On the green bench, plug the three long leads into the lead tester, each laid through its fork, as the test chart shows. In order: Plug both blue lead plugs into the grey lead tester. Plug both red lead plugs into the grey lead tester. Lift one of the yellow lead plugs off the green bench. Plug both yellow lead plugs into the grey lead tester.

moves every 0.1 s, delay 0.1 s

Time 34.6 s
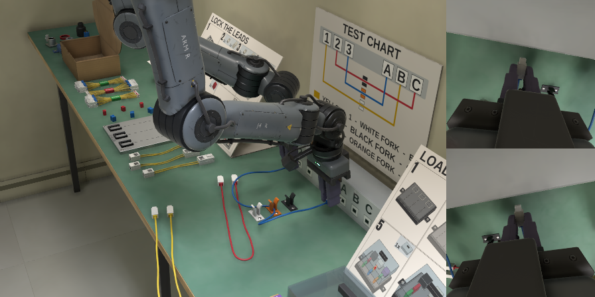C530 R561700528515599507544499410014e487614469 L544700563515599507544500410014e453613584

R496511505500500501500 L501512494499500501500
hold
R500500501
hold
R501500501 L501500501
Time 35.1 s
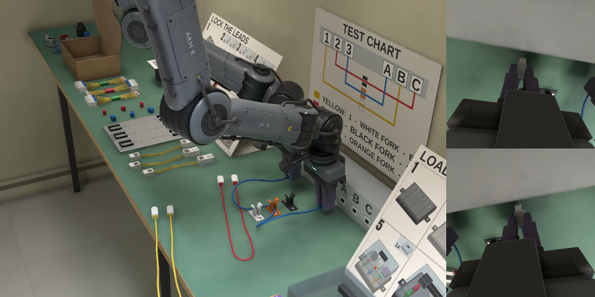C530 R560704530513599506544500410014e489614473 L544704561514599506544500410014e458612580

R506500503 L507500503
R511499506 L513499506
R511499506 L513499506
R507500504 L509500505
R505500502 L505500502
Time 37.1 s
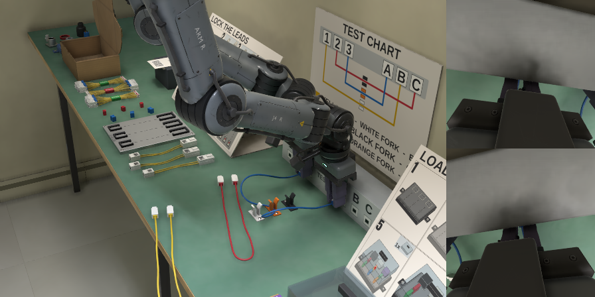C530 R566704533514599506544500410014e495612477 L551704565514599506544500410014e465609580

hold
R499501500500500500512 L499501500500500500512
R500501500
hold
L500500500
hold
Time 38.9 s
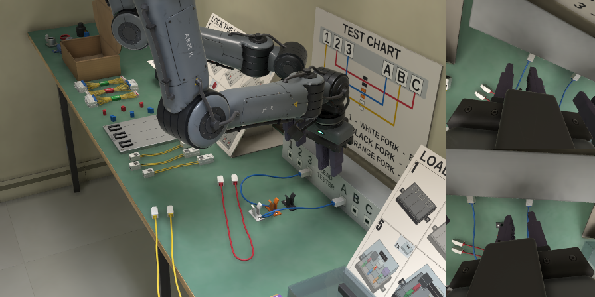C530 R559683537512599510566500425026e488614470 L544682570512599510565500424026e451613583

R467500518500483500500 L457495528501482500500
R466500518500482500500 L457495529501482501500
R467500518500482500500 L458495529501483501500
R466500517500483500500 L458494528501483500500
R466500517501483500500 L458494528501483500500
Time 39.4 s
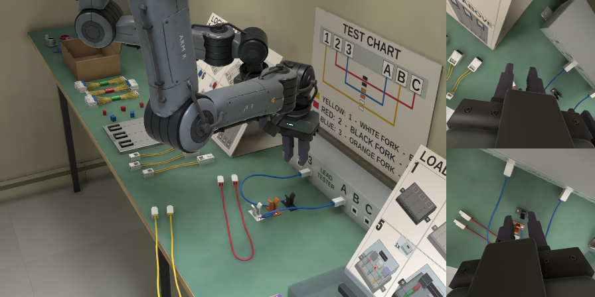C530 R541683546508599513587499451026e483615468 L520678586508599514587500450026e429614589

R466501517501483500500 L458495528500483501500
R467501517500483500500 L458495528500483501500
R467503517500483501500 L458494528501483500500
R467510518500483501500 L458494529501483500500
R467519518500483500500 L459495528501483501500
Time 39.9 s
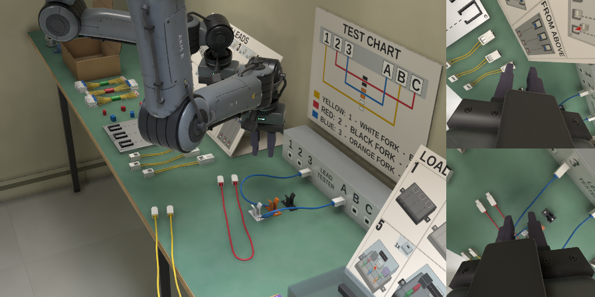C530 R523684556503599516598500482026e480615468 L497675602503599516598501481026e408611590

R471526516500484500500 L462495525501484501500
R475529514499487501500 L466495523501486500500
R481525510499491501500 L474496517501490500500
R489517506500494500500 L483498511501493501500
R496508502 L493499505
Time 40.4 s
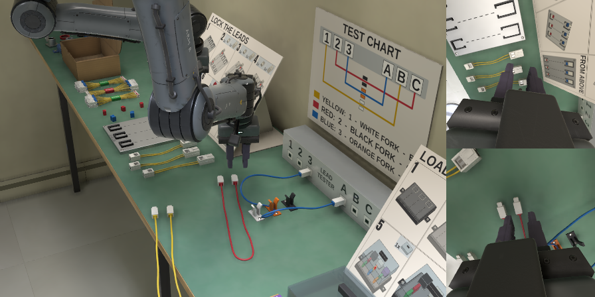C530 R509697564499599515600500506026e483614474 L479672614498598517600501506026e394606583

R499502501500499500500 L498500502
R500500500 L499500500500500500500
hold
hold
R500509500
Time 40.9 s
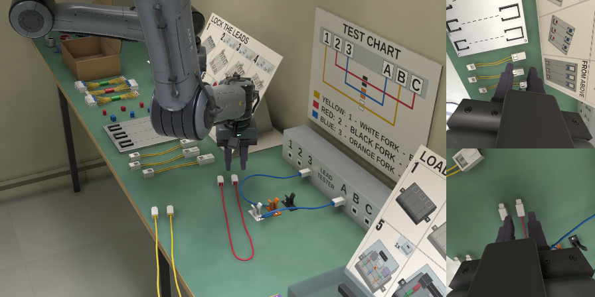C530 R508699564499599515600500508026e484614475 L478672614497598517600502508026e393606582

R500517500
R500519500
R500518500
R500515500
R500512500
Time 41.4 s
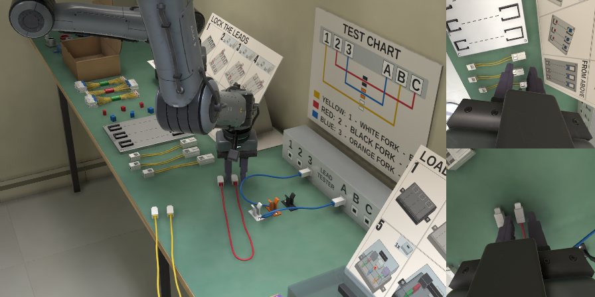C530 R508707564499599515600500508026e486613478 L478672614497598518600502508026e393606583

R500507500
hold
hold
R500500500500501500474
hold
hold
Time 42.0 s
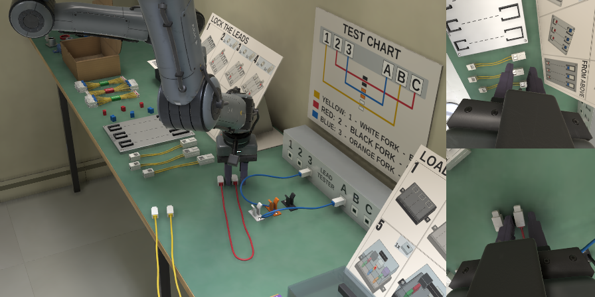C530 R509710564499599515600500507026e486613480 L478672614497598518600502508026e393606582

hold
hold
hold
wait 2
R498487498 L504505491
R495475495 L508510482
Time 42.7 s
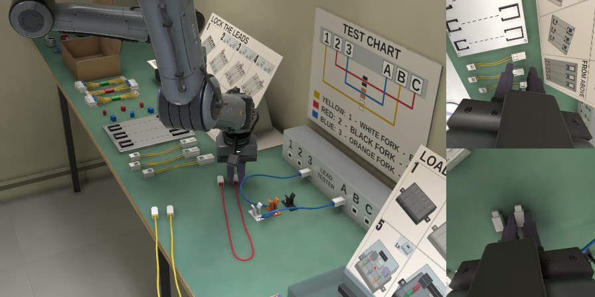C530 R508710564499599515600500507014e486613480 L478672614497598518600502508026e393606582

R486475485 L512513474499500500500
R478478477500501500500 L514515469
R482476469500506500500 L514517466
R492472464500510500500 L513517466500499499500
R505469463500514499500 L515517466
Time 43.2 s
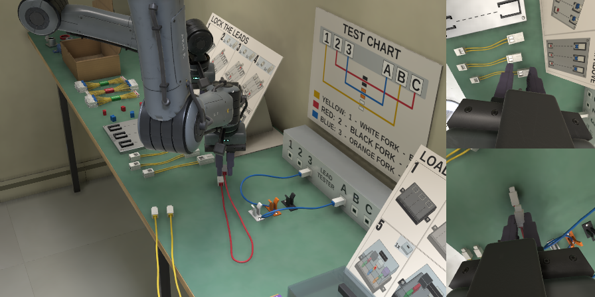C530 R501696555500599515600500503014e479615463 L484680600497599517600502508026e398607591

R513468464500517499500 L515517466499500499500
R517468464500518499500 L515517466e519507499
R517468464500519499500 L515517465e521507498
R517467464500519499500 L515516466499500500500e522508494
R517467464499519499500 L515516466
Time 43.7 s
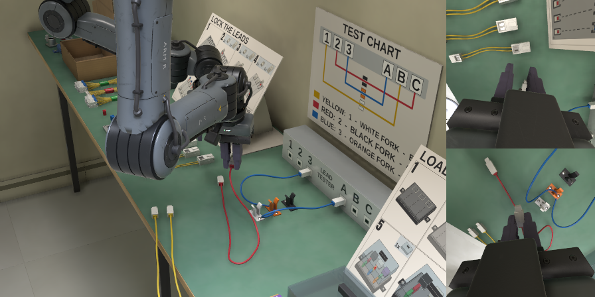C530 R507679535506599515596498472014e470613443 L492689581498599517600501509026e410611593

R516469465499518499500 L514516467499499499500
R515473469500516499500 L513515470
R511480477500512500500 L510511477
R507486485499508500500 L506507485
R504493493 L503504493
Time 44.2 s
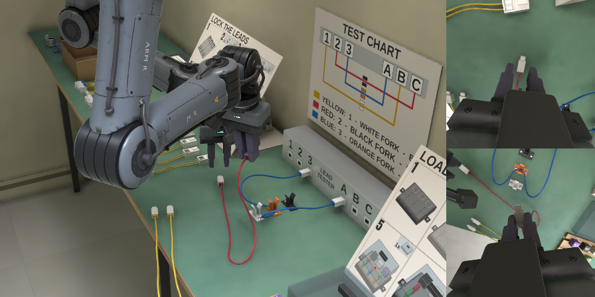C530 R514664519511599513584497446014e462609433 L498697565498599515600500510026e421614586

hold
hold
hold
hold
L500509501
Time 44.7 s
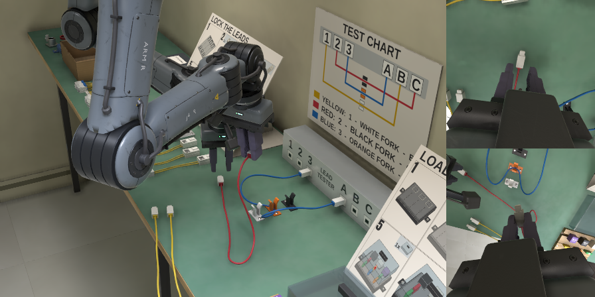C530 R515661516512599511582497442014e462609432 L500699563499599515600500510026e423614585

L500517502
L500519502
L500518501
L500515501
L500512500
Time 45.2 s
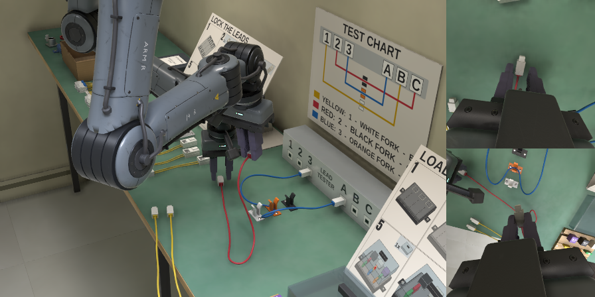C530 R515661516512599511582497442014e462609432 L500706564499599515600500510026e424615581

L500507500
hold
hold
L500500500499500500474
hold
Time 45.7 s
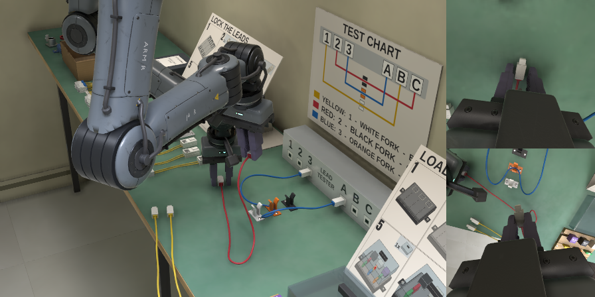C530 R515661516512599511582497442014e462609432 L500710563499599515600500510026e425615579

hold
hold
hold
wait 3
R505496499502502499500 L500487500500501500500
R511491498504504497500 L501474500501502500500
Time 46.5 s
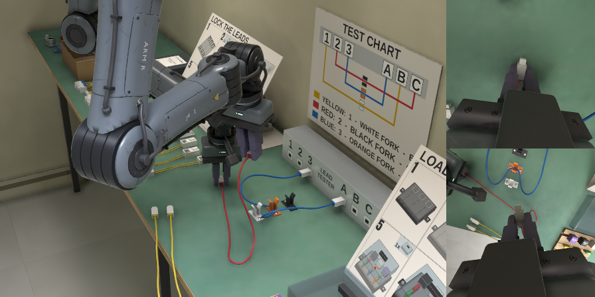C530 R515661516512599511582497442014e462609432 L500710563499599514600500510014e424615579

R514487498505506497500 L502466500501506500500
R517486497505507496500 L505463499500510500500
R517486497505507496500 L505464499500514500500
R517486496505506496500 L506467498501517500500
R516486496505506496500 L507468498501518499500
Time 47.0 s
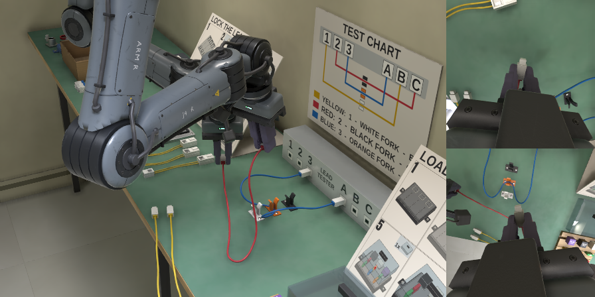C530 R522656515518597517576497434014e459608432 L501694563501599515600499498014e422614590

R516487497504506495500 L507467498501517499500
R516487496504506495500 L507467497500517500500
R517486496505506496500 L508467498501518500500
R515487497505506496500 L507467501503517499500
R515487498504506495500 L510467503505516497500
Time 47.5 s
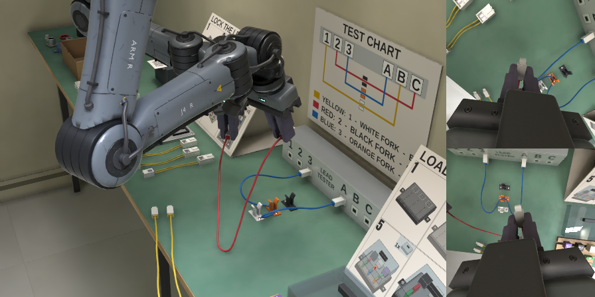C530 R532647512529593524566498425014e455608433 L505674561508599515592498462014e425612601

R517487496503506495500 L515466503507515496500e520491525
R515489496503505496500 L516466506509513495500
R512490498504505496500 L514467509510512494500
R512489498504505496500 L514468508510513493500
R513489497503505496500 L516467506509513493500
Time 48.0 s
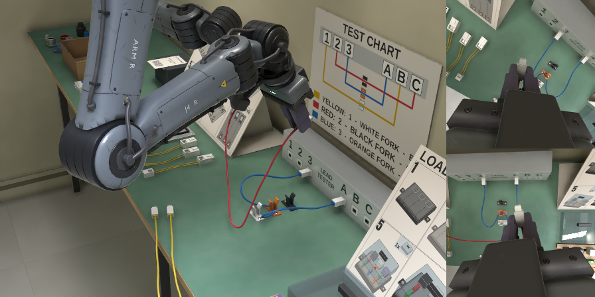C530 R540641511540588527558499418014e459607429 L512655565522594525578498438014e438605616

R514489497502505496500 L517467507509512493500
R517490498502505496500 L518468507508512493500
R520491501503505497500 L522470509507513492500
R528494507502504498500 L527479514505512494500
R537497512501504499500 L533489517502511497500
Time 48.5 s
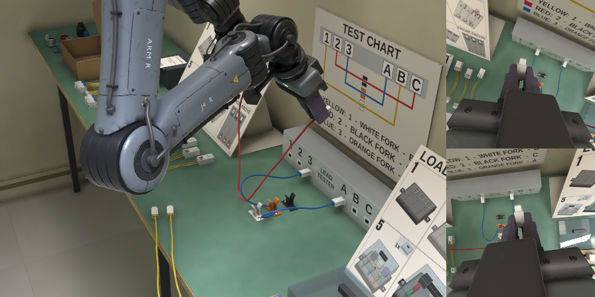C530 R549635510548583527550499413014e466607426 L522637568543584532560500420014e451596628

R541498514501504499500 L536496516501510499500
R539500514 L534500516500509499500
R534503513500502500500 L530503515500506499500
R528506512 L525507514500504499500
R524508509 L522509511
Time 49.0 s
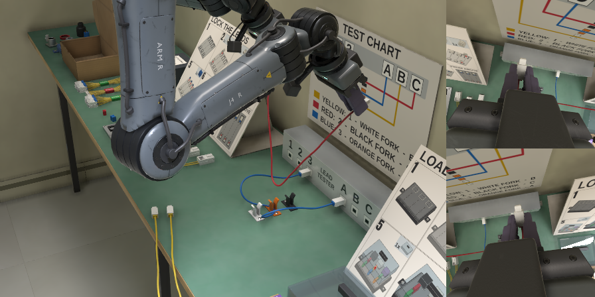C530 R569635517550583525545500410014e475614447 L540635577550583526546500411014e445601622

R518509508 L517510509500501500500
R512508507 L512508506
R509505504 L509505504
R506503503 L507503503
R504502503 L505502503
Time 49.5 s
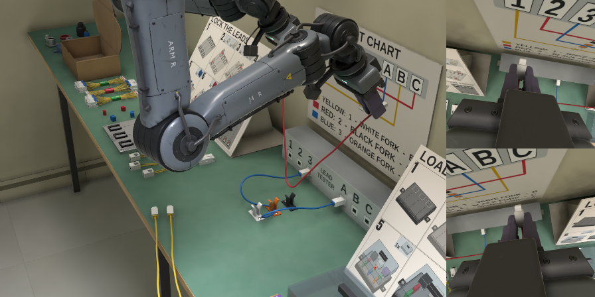C530 R578639521551583525544500410014e481615454 L548639581551583525544500410014e445604617

R503501502
hold
L500500500
hold
hold
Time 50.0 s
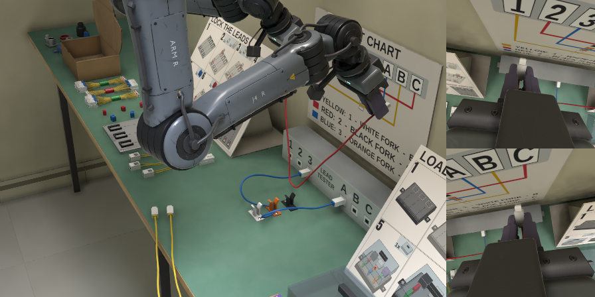C530 R580640522551583525544500410014e482615455 L550640582551583525544500410014e446604616

hold
hold
hold
hold
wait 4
R499501499 L500501500
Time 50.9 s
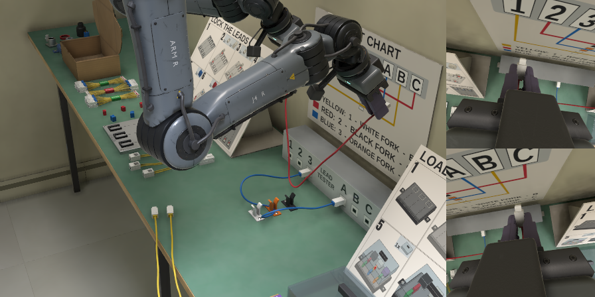C530 R580640522551583525544500410014e482615455 L550640582551583525544500410014e446604616

R499503499 L499503499
R499504500 L499504499
R499503500 L499503500
R499503500 L499502500
R498503500 L499503499
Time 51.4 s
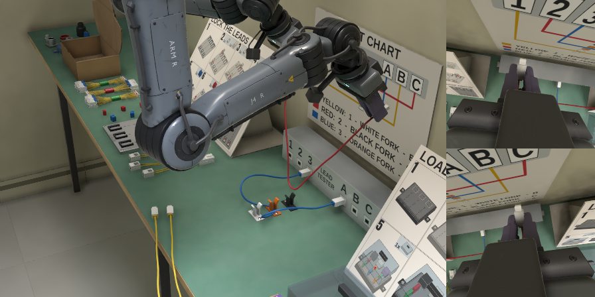C530 R579641522551583525544500410014e481615454 L550641582551582525544500410014e446604617

R498504499 L499504500
R499505499 L499505500
R500506500 L499507500
R500507501 L499507500
R500508500 L500508500
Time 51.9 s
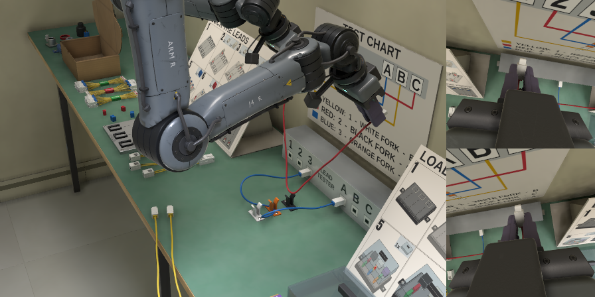C530 R579644521551583525544500410014e480615454 L549644582551583525544500410014e445604618

R500509500 L500509500
R500509500 L500510500
R499511500 L500511500
R499516499500500501500 L498515500499500501500
R498522496499500502500 L495521500499500502500
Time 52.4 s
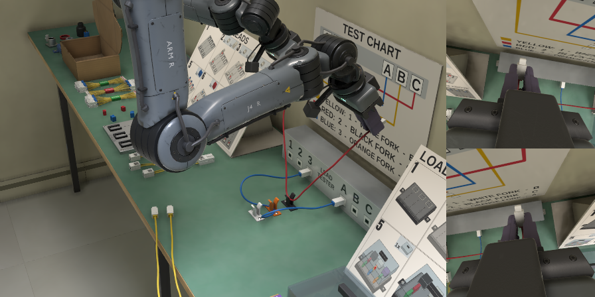C530 R579650521551583525544500410014e479615453 L549650582551583525544500410014e446603619

R493530490497500506500 L489530500497500506500
R489537485495500509500 L483537501495500509500
R487541482494500511500 L477542499494500511500
R487543481494500512500 L477543500495500512500
R488544482494500512500 L481544499495500512500
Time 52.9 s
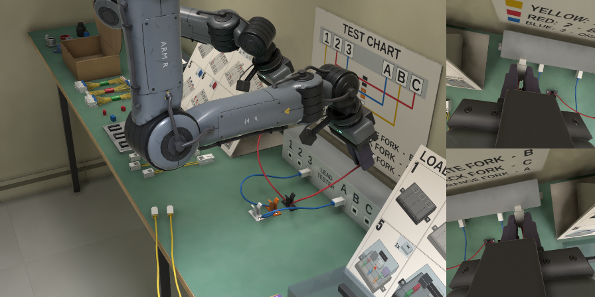C530 R574669514538591518544500410014e477615456 L541669582537591518544500410014e438609608

R490544484494500511500 L485544495494500511500
R494544489495500510500 L493544488494500510500
R498542493496501509500 L503542484496500509500
R501538498496500507500 L509538482497500507500
R501534502497500506500 L510534483497500505500
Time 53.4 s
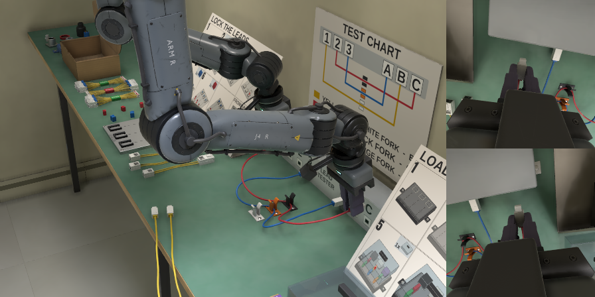C530 R570693508519598509544500410014e482615461 L537693577519598509544500410014e441613593

R499528504498500504500 L506528487498500504500
R498521505499500502500 L504521492499500503500
R498511503499500501500 L502511496
R499503501
hold
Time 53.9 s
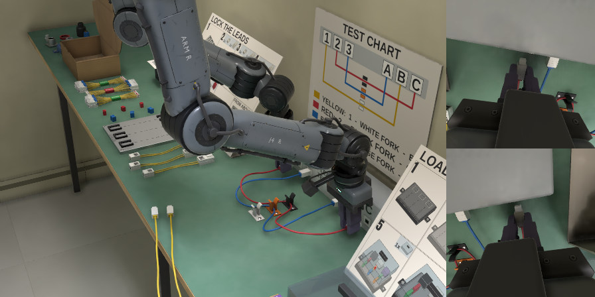C530 R570705510514599506544500410014e490614466 L540705571513599507544500410014e452613586

hold
R505500503 L507500503
R510500505 L513500506
R512499506 L514499506
R508500504 L509500504e510497503
R504500502 L505500502
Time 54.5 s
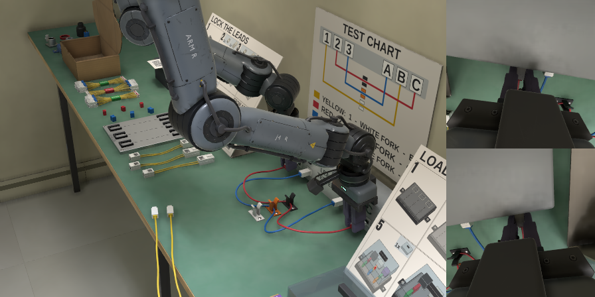C530 R573704512514599506544500410014e493613468 L544704574513599507544500410014e456612586

R505499502 L504499503
R508499504 L508498504
R510498505 L510498505
R512497506 L512497506
R515496508 L515496507
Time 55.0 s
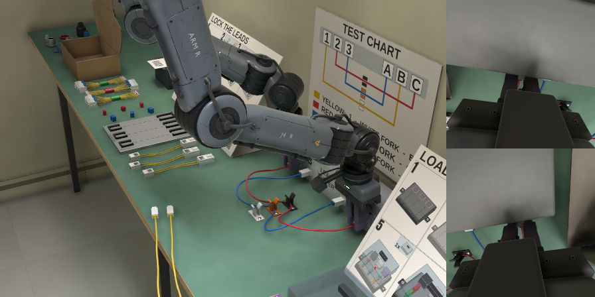C530 R574704512512599505544500410014e496613469 L545704574512599506544501410014e459611587

R518496509 L516496508
R519495509 L518495509
hold
L514495507
R510497505 L510497505
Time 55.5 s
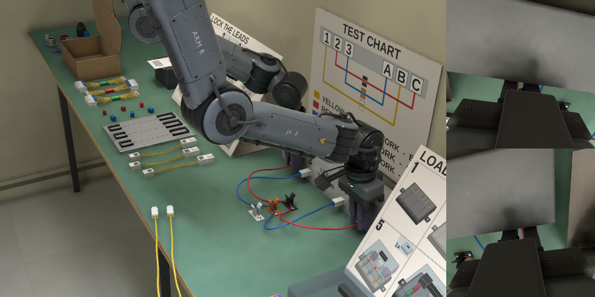C530 R576704513511599505544500410014e499612471 L547704575511599506544501410014e462610586

R505499503 L506499503
R502500501 L502500501
R499500500 L499500500500500498500
R499500499 L499500499
hold
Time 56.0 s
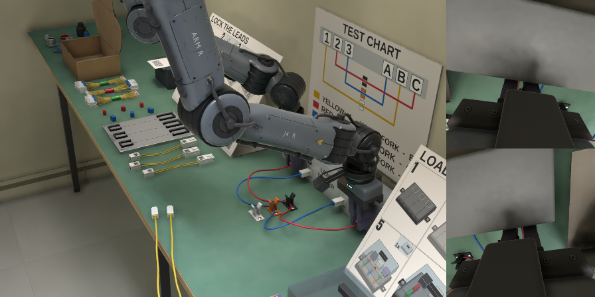C530 R576704513513599506544500410014e496613469 L547704575513599507544500410014e459611587

hold
R499500500500500500512 L499500500500500500512
hold
R499501500 L500500500
hold
hold
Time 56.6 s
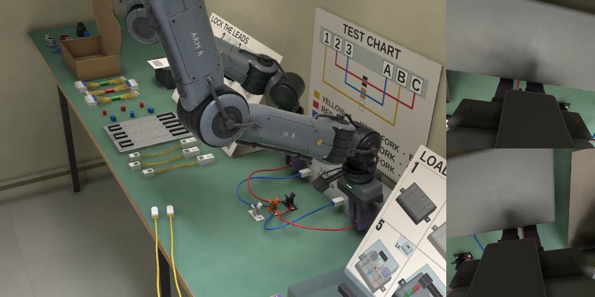C530 R576704513514599506544500410014e496613469 L546704575514599506544500410026e459611587

R500500500
hold
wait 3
R501486500500497500500 L500489501500498500500
R500471500500494500500 L500477500500495500500
R498461499500492500500 L499468499500493500500
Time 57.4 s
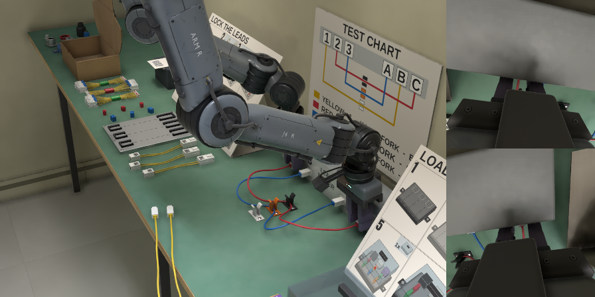C530 R576702513513599506546500411026e495613469 L547703575514599506545500411026e458611587

R493458500500489500500 L497462499500491500500
R477466503500486500500 L489463503500488500500
R460479507500484501500 L479470506500486501500
R448491508500483501500 L468482509501485501500
R446498509500484500500 L463491510501484500500
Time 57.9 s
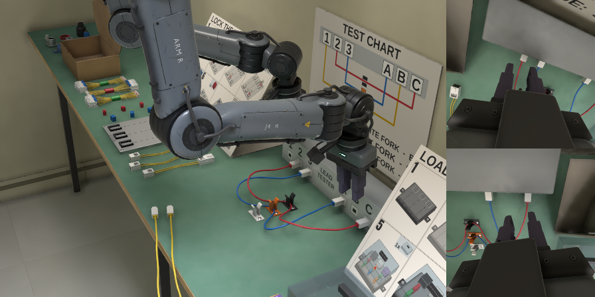C530 R566684514512599509564500423026e483615463 L542684576512599509561499421026e447614586

R446500509500484500500 L460495511500483500500
R446500509500484500500 L460495511500483500500
R446500509500484500500 L460495511500484500500
R447500509500484501500 L460496511500484500500
R447500508500484501500 L460496511501484501500
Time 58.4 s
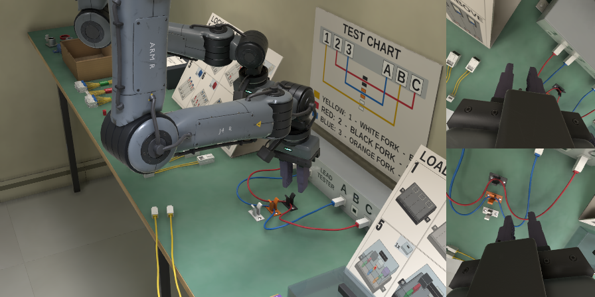C530 R539683519509599512583499444026e467614451 L523680581509599512581499441026e427614590

R447500508500484500500 L461495511501484501500
R446500508500484500500 L461495511500484500500
R447500509501484501500 L460496511500484500500
R447502510501485501500 L460495512501484500500
R447505509500485500500 L460495511501484500500
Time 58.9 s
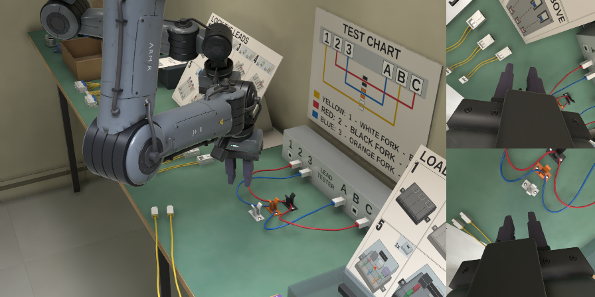C530 R510683523505599514596499472026e465611437 L501677588505599514595500469026e407610593

R449511508500485500500 L460495511500484500500
R451519508500485501500 L461496510500484500500
R455526507500487501500 L463496510500485501500
R461528506500488500500 L467496510500487501500
R471523504500491500500 L476497506500490500500
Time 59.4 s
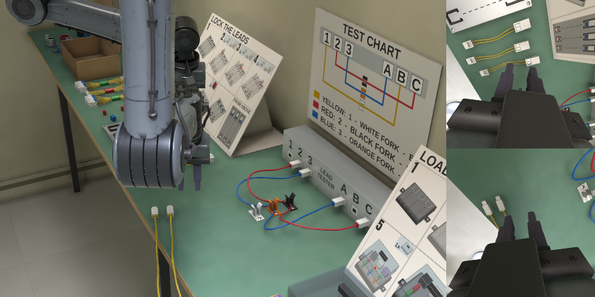C530 R482689528500599515600500500026e475611434 L479675594501599516600500499026e389601593

R481516503500494501500 L484498504501494500500
R490508502 L493499503501497500500
hold
hold
hold
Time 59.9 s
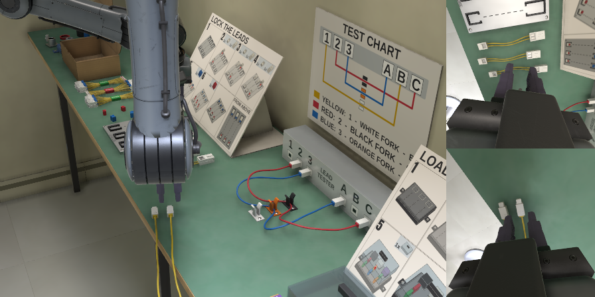C530 R470698530498599515599500512026e477612438 L469673597498599516599500513026e383598592

R500509501
R500518501
R500519501
R500517501
R500515500
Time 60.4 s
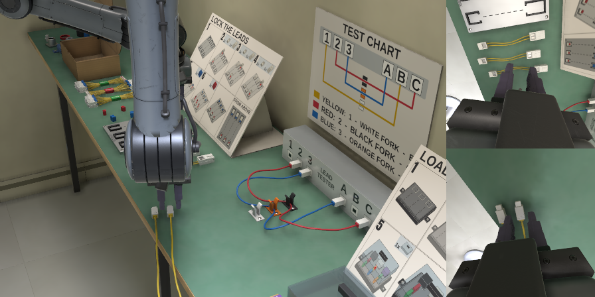C530 R470704531498599515599500512026e477613440 L469673597498599516599500513026e383598592

R500512500
R500507500
hold
hold
R500500499500500500474
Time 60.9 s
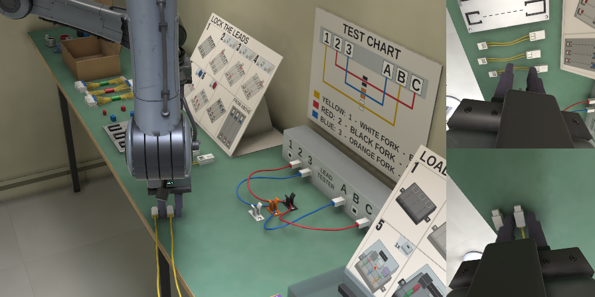C530 R470710531498599515599500512026e477613442 L469673597498599516599500513026e383598592

hold
R500500500
hold
hold
hold
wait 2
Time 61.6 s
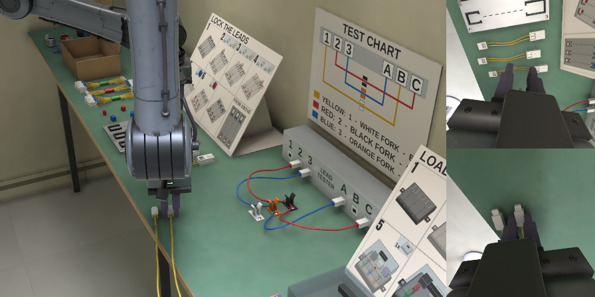C530 R470710531498599515599500512014e477613442 L469673597498599516599500513026e383598592

hold
R500487500 L499504490
R500474500500501500500 L498508479
R503466498500502500500 L497511470
R507463496500504500500 L496513465499499500500
R515464490500508499500 L496514462
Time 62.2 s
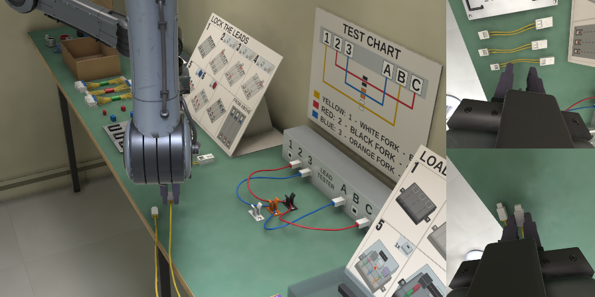C530 R471698530498599515600500510014e477612438 L468677587498599516599500513026e386597601

R522467483500512499500 L496514460
R528472480500515499500 L496514461
R530476478500517499500 L496514461
R530478477500517499500 L495514461499499500500
R531478477501517499500 L495514460e527512496
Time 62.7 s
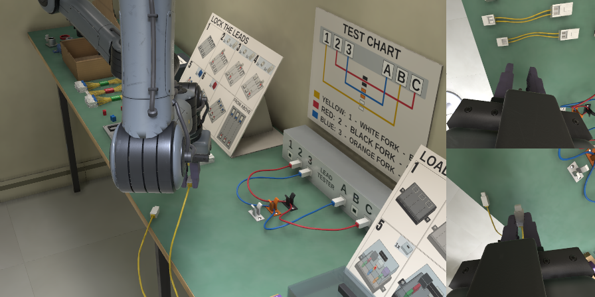C530 R484681520504599515599499484014e475607425 L466685566498599516599499514026e402602611

R531478478500517499500 L495514460e526512491
R531478478500517499500 L496514462e523513484
R531478478500517499500 L496514461e519513478
R530479477500517499500 L496514461499499501500e517512475
R529480479500516498500 L496513463e514511474
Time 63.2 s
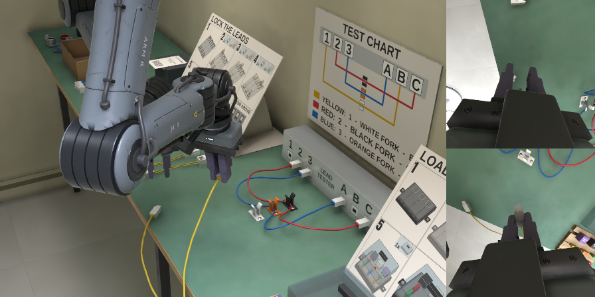C530 R501669507510599514588498453014e462602418 L463693544498599515599500515026e416609605

R526481481499515498500 L496512466e511509473
R520486485499511499500 L498509473
R513491491500507500500 L499506482
R506496496500504500500 L498503492500500500500
L499501497
